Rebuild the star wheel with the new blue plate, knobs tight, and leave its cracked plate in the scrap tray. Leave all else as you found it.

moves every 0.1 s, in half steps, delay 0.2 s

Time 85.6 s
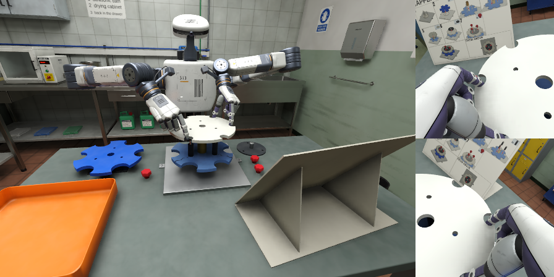C525 R472565397523595520565500424059t516496625i515595626m506545562r490542556l478542551e370528441 L512565430477595480435500576059t515503625i516403626m506455563r490458556l478458551e587509479

B500515500
B500525500
Rt498528501r500501499 B500534500
B500542500
B500549500
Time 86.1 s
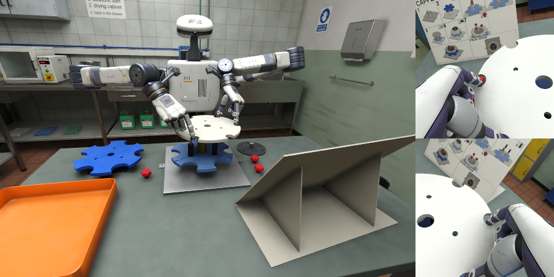C525 R481565398524595520565500424059t516496625i515595626m506545562r490542556l478542551e379528442 L521565432477595480435500576059t515503625i516403626m506455563r490457556l478458551e596509480

B500556500
B500561500
B500566500
B501569500
B501571500
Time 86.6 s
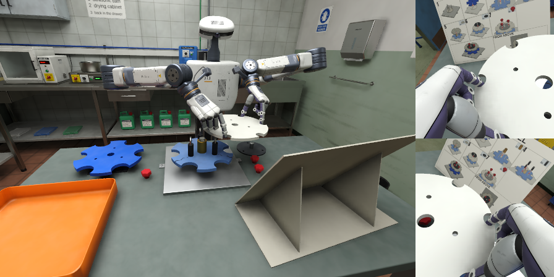C525 R511565404524595520565500424059t516496625i515595626m506545562r490543556l478542551e409528448 L551565438477595480435500576059t515503625i516403626m506455563r490457556l478458551e626509486

B500571500
B500570500
B500568500
B500566500
B500562500
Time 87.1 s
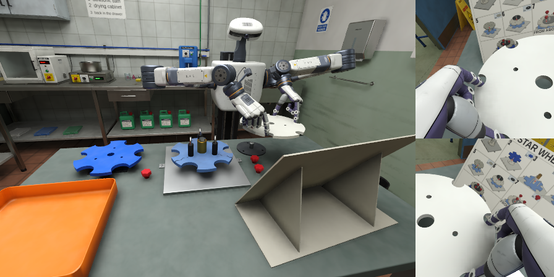C525 R548565411523595520565500424059t516496625i515595626m506545562r490543556l478542551e446528454 L588565444477595480435500576059t515503625i516403626m506455563r490457556l478458551e663509492

B500556500
B500550500
B500543500
B500535500
B500526500
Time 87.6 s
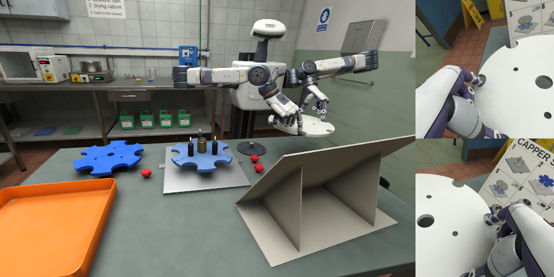C525 R576565416523595520565500424059t516496625i515595626m506545562r490543556l478542551e474528460 L616565450476595480435500576059t515503625i516403626m506455563r490457556l478458551e691509498

B500517500
hold
hold
Rt497528500i502472500
hold
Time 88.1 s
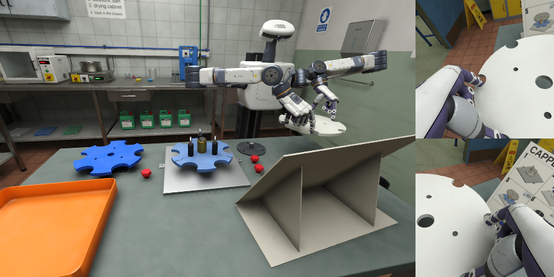C525 R584565417523595520565500424059t516496625i515595626m506545562r490543556l478542551e482528461 L624565451476595480435500576059t515503625i516403626m506455563r490457556l478458551e699509499

hold
hold
hold
hold
R498508500500500500500 L498508500
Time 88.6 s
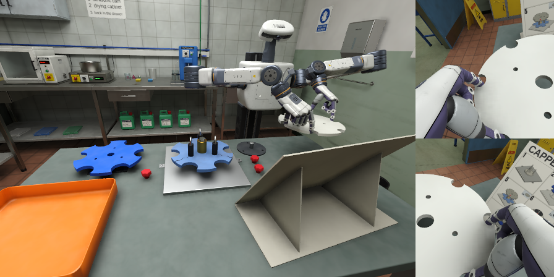C525 R584565417523595520565500424059t516496625i516596626m506545562r490543556l478542551e482528461 L624565451477595480435500576059t515503625i516403626m506455563r490457556l478458551e699509499

R500518500 L500520500
R500530502 L500530502
R500536500 L500536500
R498546500 L500546502
R498556500 L500556502
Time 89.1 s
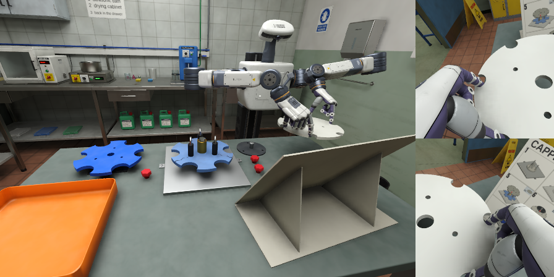C525 R584570417523595520564500423059t515496625i516596626m506545562r490543556l478542551e481531461 L623570451477595480435500576059t515503625i515403626m506455563r490457556l478458551e698512497

R498566500 L500566500e497532483
R498570500 L502572500e495534483
R498572502t499528501 L502572500e493540482
R500570502 L500570502e495540483
R500562500 L500562502e493534484
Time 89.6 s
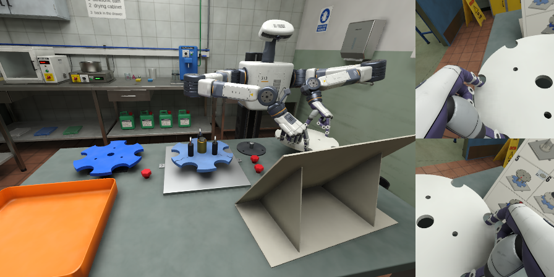C525 R584587417523595520564500423059t515496625i516596626m506545562r490543556l478542551e481538461 L623587451477595480435500576059t515503625i515403626m506455563r490457556l478458551e697521493

R500554500 L500554502
R498546500 L502544500
R498538502 L502538500
R498528500 L502528500
R500522500 L500522502
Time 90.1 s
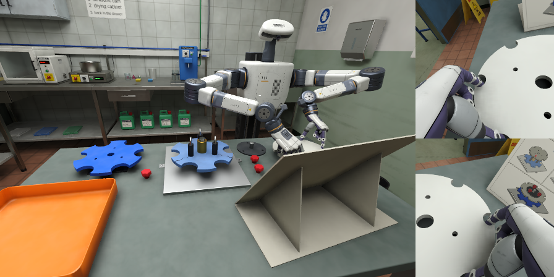C525 R583601417524595520564500423059t515496625i516596626m506545562r490543556l478542551e482544461 L623601451477595480435500576059t515503625i515403626m506455563r490457556l478458551e696529490

R500514500 L500516502
R500510500 L500510500
L502504500
hold
hold
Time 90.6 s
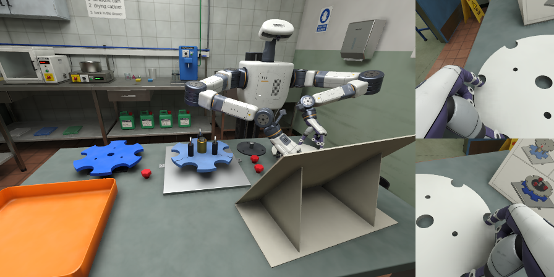C525 R584605417524595520564500423059t515496625i516595626m506545562r490543556l478542551e482546461 L623604451476595480435500576059t515503625i515403626m506455563r490457556l478458551e696532489

Rt499522502i500479501 L500502500t500480502i501520502
Rt500507501i500493501 L500500500t500493501i500507501
R500498502t500499500i500501500 Lt500501500i500499500
R500494502t500497500i500503500 L500496502t500503500i500497500
R500484500t500496499i501504500e498488500 L500486502t500504499i500496499
R500474500t500494498i500508498m500499505r500498504l501498503e498482500 L500474500t500506498i500495498m500501505r500502504l501502502e501480504
R500466500m500499506r500499503l500499503 L500464500m500502507l500501503e503472507
R500462502i499504499m500500506r500499506l500498505 L498462500t499503499m500502508r500502507l501502506e505472507
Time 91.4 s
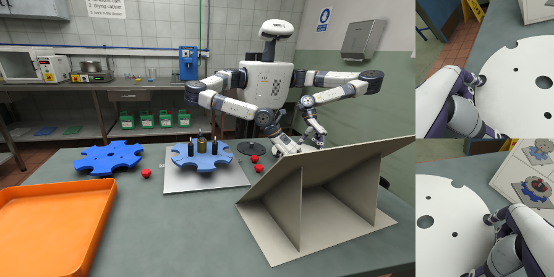C525 R583603417524595520564500424066t515492624i517601625m506545563r490543556l478542551e482544461 L623603451477595480435500576066t516508624i516400626m506455563r490457556l478458551e696530490

R500474500t500499500m500500506r500499504 L498474500m500500506r500500504l500501504
R500490500m500500506 Li499495498r500500502l500500502
Rr500500502l501500502 Lm500499502r500500502l500500502
R500500500r500500502
Rr500500502l501500502 L500500500m500500501r500500502
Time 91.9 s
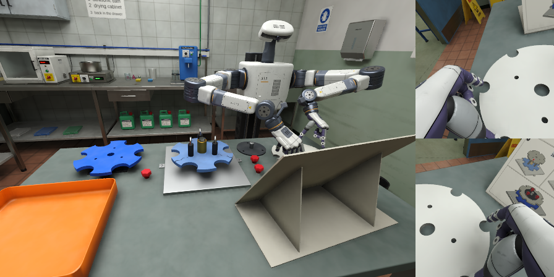C525 R583597417524595520565500424073t515488623i516606624m506544573r490540562l478539557e481542461 L623597451477595480435500576070t515512623i515399625m506456573r490459563l478460557e696527491

Rr500500502 Lr500500502l500500501
Rr500500502l500500501
Rl500500501 Lr500501501
hold
R502494500t500513502i500486502 L499494496500506500500t500487501i500508500
R505474505500500498500t500517502i500483502 L495474483500522502500t500483501i500511500
R512452510t499515501i499485501 L492452466500542502500t500485501i500511500
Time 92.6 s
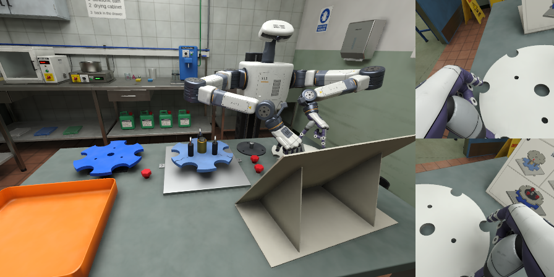C525 R583597417523595520565500424067t515491624i516602625m506544574r490540566l479539560e481542461 L623597451476595480436500577066t515509624i515400625m506456574r490460566l478460559e696527491

R517434515503500496500t499510500i499489500 L490434455497558504500t500487500i500511500e541462554
R521424518505500497500t500511500i500489500 L487426451499568504500t500486500i500512500e538460556
R521420518505500497500t500512500i500489500 L486420446499572506500t500487500i500512500e531464551
R519422516503500496500t500510500i500494500 L484420444499572506500t500499500i500501500e516472534
R517428515503500496500t500507500i500495500 L486424446499568506500t501493499i501507499m500500499r500500499l501500500e503472517
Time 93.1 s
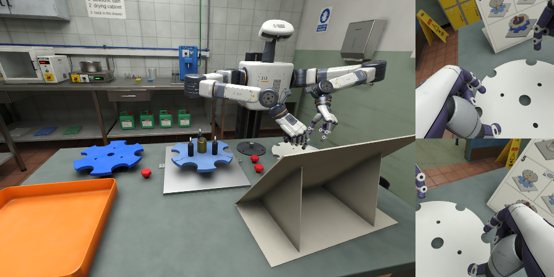C525 R588580421526594522564500423033t515513625i515579626m506544574r490540566l479539560e482535460 L620581441467594494480499598031t515484624i515421625m506456574r490460566l478460559e705518502

R516432513503500496500t500501499i500494499 L485428448499562506500t500498500i500505500m500500501r500499500l501500501e494484499
R514440513i500498500 L486436455499554506500t500497500m500500501
R512452510502498498500t501505499i501494499 L488452465499544504500t500494499i500506499m500500499l500501500
R507474505t501500500i500501500 L493474482500526502500t500500501i500501500m499500500
Rt500505500i500494499 Lt500501500m500500501
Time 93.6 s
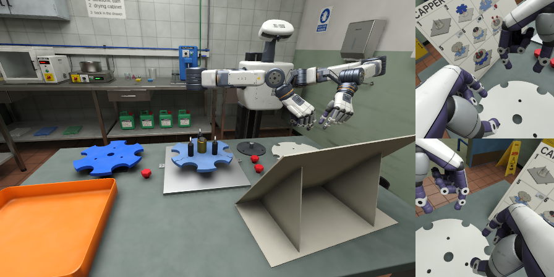C525 R592564424528593523565500424024t515519624i515572625m506544574r490540566l479539560e484529460 L616564429464593511529500596022t515479624i515428625m506456574r490459566l479461560e704515502

R500498500t499499500i499502500 Lm500500501r500501500
hold
Rt500499500
hold
B500499500
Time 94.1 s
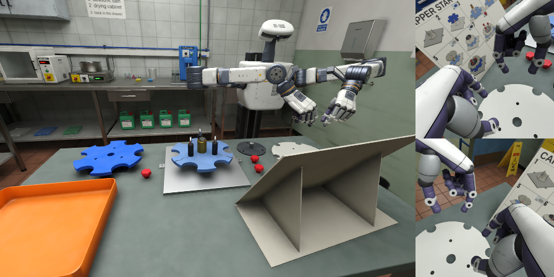C525 R592563425528593524565500424023t515520624i515573625m506544574r490540566l479539560e484529459 L616563429465593513534500594023t515480624i515427625m506456574r490460566l479461559e703516501

B500494500
B500485500
B500475500
B500466500
B500458500
B500451500
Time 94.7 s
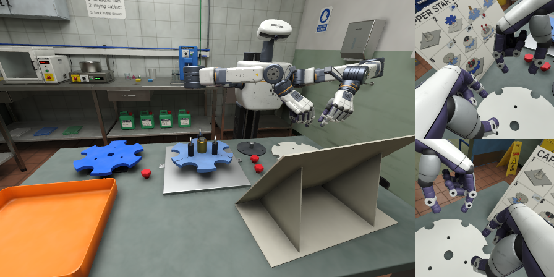C525 R585563423528593524565500424023t515521624i515573625m506544574r490540566l479539560e475529458 L609563428464593512533500594023t515480624i515427625m506456574r490460566l479461559e694516500

B500444500
B500439499
B500435499
B500432500
B500429500
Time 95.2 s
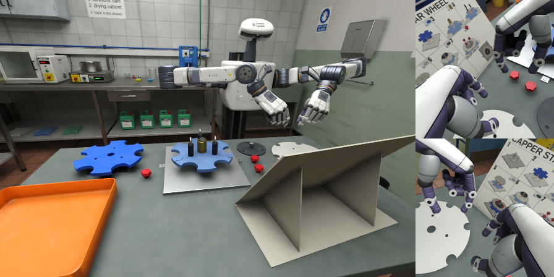C525 R556563418528593524565500424023t515521624i515573625m506544574r490540566l479539560e445529452 L580563422465593513534500594023t515480624i515427625m506456574r490460566l479461559e664516494

B500428500
B500429499
B500432499
B500436500
B500439500
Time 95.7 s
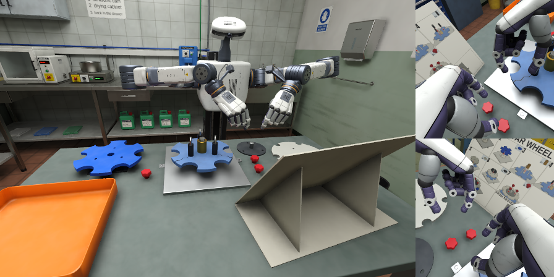C525 R519563411528593524565500424023t515521624i515573625m506544574r490540566l479539560e408529446 L543563415465593513534500594023t515480624i515427625m506456574r490460566l479461559e627516487

B500446500
B500452500
B500460500
B500468500
B500477500
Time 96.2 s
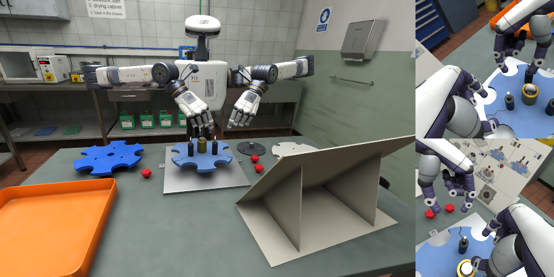C525 R490563406528593524565500424023t515521624i515573625m506544574r490540566l479539560e381529441 L514563410465593513534500594023t515480624i515427625m506456574r490460566l479461559e600516482

B500486500
hold
hold
hold
hold
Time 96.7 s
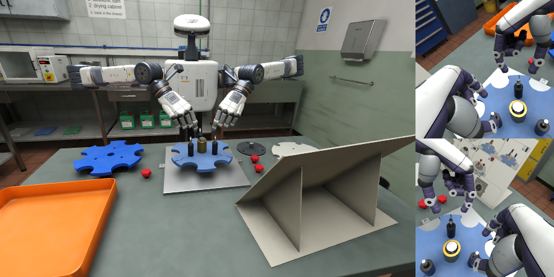C525 R481563404529593524565500424023t515521624i515573625m506544574r490540566l479539560e374529439 L505563408465593513534500594023t515480624i515427625m506456574r490460566l479461559e593516481

hold
R494526501 L494524501
R492550501 L492550501
R492570501 L492570501
R496570499 L494570499
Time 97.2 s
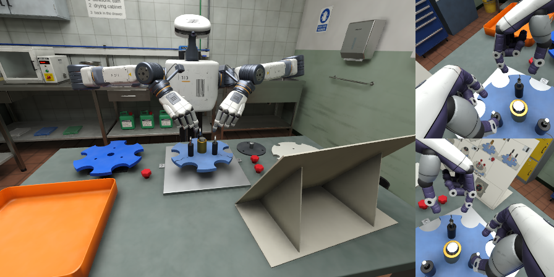C525 R481566404528593524565500424023t515521624i515573625m506544574r490540566l479539560e373531440 L505566409465593513534500594023t515480624i515427625m506456574r490460566l479461559e593518480

R498562500 L498562500e498518491
R500546500 L500544502
R500526500 L502524502
hold
L500502498
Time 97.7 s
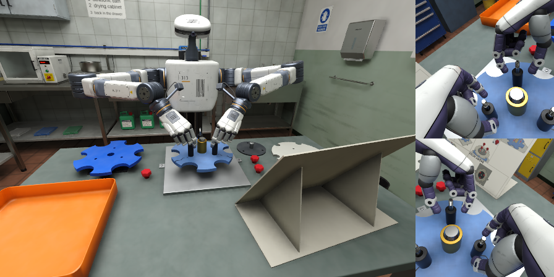C525 R481581404528593524565500424023t515521624i515573625m506544574r490540566l479539560e373537440 L504580409465593513534500594023t515480624i515427625m506456574r490460566l479461559e593522478

hold
L500500500
Rt500504500i500496500 Lt500495500i500505500
hold
Rt500504500i500496500 Li500505500
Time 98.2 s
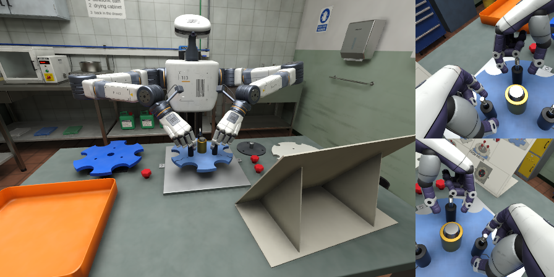C525 R480581404528593524565500424022t515521624i515572625m506544574r490540566l479539560e373537440 L504581409465593513534500594022t515479624i515428625m506456574r490460566l479461559e593523478

Rt500503500i500496500 Lt500496500i500505500
Rt500503500i500496500 Li500505500
Rt500503500i500496500 Lt500497500i500505500
Rt500503500i500496500 Lt500497500i500505500
Rt500503500i500496500 Lt500496500i500506500
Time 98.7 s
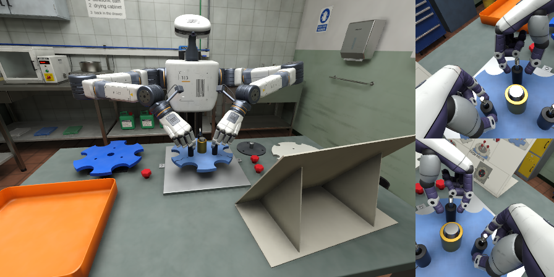C525 R480581404528593524565500424013t515527624i515566625m506544574r490540566l479539560e373537440 L504581409465593513534500594012t515473624i516436626m506456574r490460566l479461559e593523478

Rt500503500i500496500 Lt500496500i500501499
Rt500498500i500495500 Lt500499500i501503499
Rt500502499i500497499 Lt500496499i501507498m500500499r500499499
Rt500507498i501493497m500500498r500500498l500500498 Lt501492498i502512497m500500497r500500497l500499498
Rt501511497i502490496m500500497r500500497l501500497 Lt501489497i502513496l501500497
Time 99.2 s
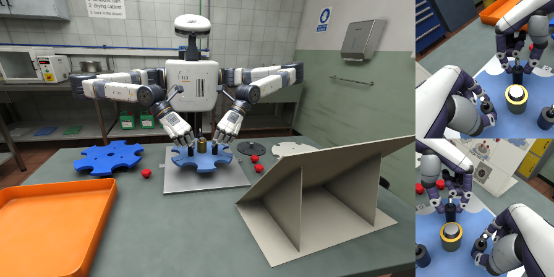C525 R481581404528593524565500424010t515529624i515562626m506544574r490540566l479539560e373537440 L504581409465593513534500594008t515471624i516438626m506456574r490460566l479461559e593523478

Rm500500497r500500497 Lm500500497r500500497l501499497
R498488502t501509498m500500497r500500497l501501497 L500490500m500500497r500500497l501499497
R498468502m500500497r500500497e495482503 L500470500m500500497r500500497
R500444502i501490497m500500497r500500497l500500498e502470500 L500444500i501513496m500500497r500500497l500500498
R500422502m500500497r500500497l500500498e502466500 L500422502
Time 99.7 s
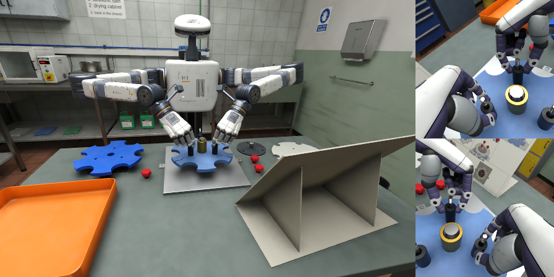C525 R480579404528593524565500424007t515531623i516562625m506544570r490540561l479540555e373536440 L504579408465593513534500594007t515470624i516440626m506456569r491460561l479460555e593522478

R496404497e504460501 L502404498500498500500t501489497i502512496m500500497r500499497l500500498
R494390489500502500500m500500497r500501497l500501498e506454501 L509392494500496500500
R480406464500508500500e504464503 L531406473500492500500m500500497l500499498
R462446428500514500500m500500497l500501498e502482502 L563444446500488500500m500500497r499499499
R447490399502516500500e500502500 L585490424500484500500
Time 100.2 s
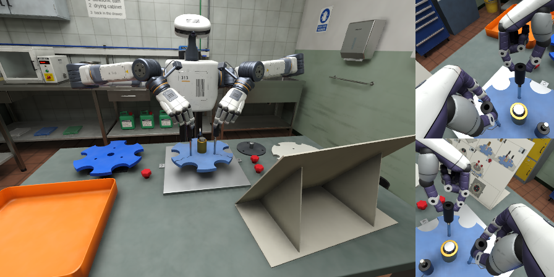C525 R479556401529593523563500422007t515531624i515562625m507544565r490541557l478541552e373526440 L507556407464593511531500595008t515470624i516440625m506456565r491459557l479460552e593513481

R443520388502516500500m500501498r500501499l500501499e500512498 L592520417500482500500
R451550403500516500500e498526498 L580552429500482500500m500499499r500499499l500499499
R462580430498518500500e499536496 L560580448500482500500
R474600455498518500500r499501499e494544499 L539600466500484500500
R484604475500516500500e491540502 L522602482500484500500
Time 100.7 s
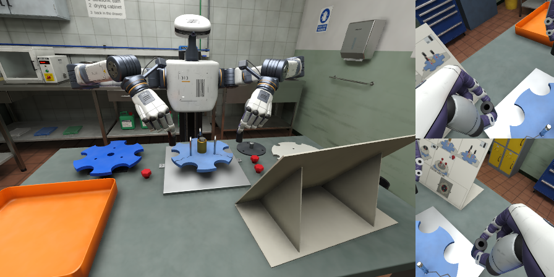C525 R467562378532593519551500414008t515531624i515562625m507545563r490542556l478542551e374530440 L527562389463593506517500599008t515470624i516440625m506455563r490458556l478458551e594519480

R492596488500512500500e493532503 L510594492500488500500
R498584498 L502582498498492500500
R500570500498504500500 L502570500
R500558500 L500558502
R500544500 L500546500e497512493
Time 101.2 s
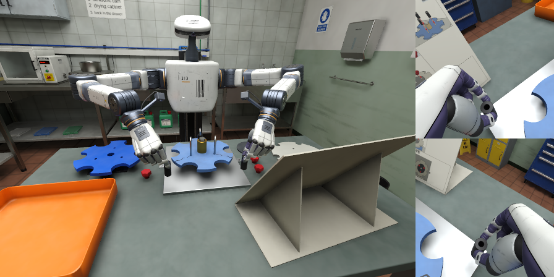C525 R465585374534593516543500410008t515531624i515562625m507545563r490543556l478542551e372539440 L530585386462593503508500600008t515470624i516440625m506455563r490458556l478458550e594527478

R500532500 L498532500
R500520500 L500520500
hold
hold
hold
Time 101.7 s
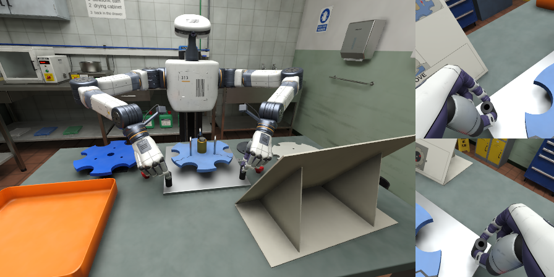C525 R465593374534593516543500410008t515531624i515562625m507545563r490543556l478542551e373542440 L529593386462593503508500600008t515470624i516440625m506455563r490458556l478458550e594530477

Rt501504499i501495499 Lt501494499i500506499
R500498500t501500500i500499500 L500498500t500499500i500501500
Rt500498500i500502500 Lt500502500i500498500
R500496500t500496500i500504500 L500494500t500504500i500496500
R500486500t500490500i500511500m500500502r500499502l500499501 L500480500t500510499i500488499m500500502r500501502l500501501
